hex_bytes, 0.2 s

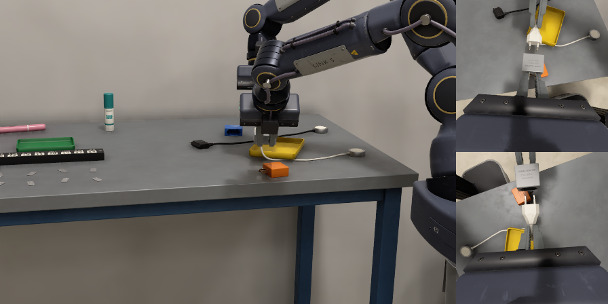R 81 363 1588, 0 94 -34, -100 0 -1, 6. L 83 367 1445, -1 77 64, 100 0 1, 13. Camera 1304, 0 26 96, 100 -2 0

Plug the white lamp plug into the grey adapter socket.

82180381980E7E67E7FFF8247FD820800800800FF4
